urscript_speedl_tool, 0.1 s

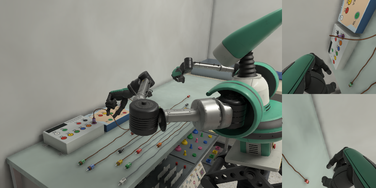R 273 445 1506, 41 73 55, -81 0 59, 12, tips 15 28 124, 15 66 126, 7 44 74, -10 40 66, -21 39 59. L -126 445 959, -39 74 -55, 82 0 -57, 11, tips 15 -28 124, 15 -66 125, 6 -43 74, -10 -40 66, -21 -39 60. Base. Camera 1419, 1 34 94, 100 -2 0

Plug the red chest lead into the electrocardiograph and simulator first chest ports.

speedl(in_tool([0.000, 0.000, 0.000, 0.00, 0.00, 0.00]), a=5) # right
rq_move(223) # right
set_thumb([0.000, 0.000, 0.000]) # right
set_index([0.000, 0.000, 0.000]) # right
set_middle([0.000, 0.000, 0.000]) # right
set_ring([0.000, 0.000, 0.000]) # right
set_little([0.000, 0.000, 0.000]) # right
speedl(in_tool([0.000, 0.000, 0.000, 0.00, 0.00, 0.00]), a=5) # left
rq_move(224) # left
set_thumb([0.000, 0.000, 0.000]) # left
set_index([0.000, 0.000, 0.000]) # left
set_middle([0.000, 0.000, 0.000]) # left
set_ring([0.000, 0.000, 0.000]) # left
set_little([0.000, 0.000, 0.000]) # left
set_base([0.000, -0.172, 0.01])
